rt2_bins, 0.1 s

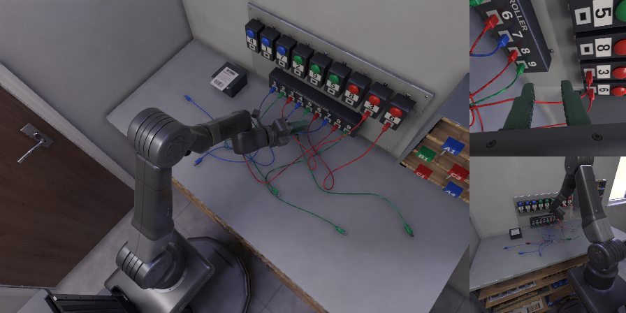R 714 -77 229, 86 -39 -32, 26 -21 94, 30. Base. Camera 229 -345 1145, 25 37 -90, 66 -74 -12

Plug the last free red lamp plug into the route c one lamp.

0 118 147 120 142 137 137 186 128 128 128
